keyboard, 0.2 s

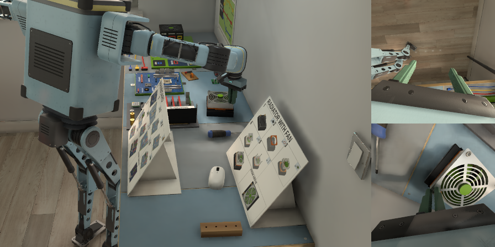R 236 945 1737, 0 100 0, -76 0 65, 8. L -624 758 2076, -1 100 1, 20 -1 98, 82. Base. Camera 1021, 1 53 85, 100 -2 0

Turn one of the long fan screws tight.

R> q23 z15
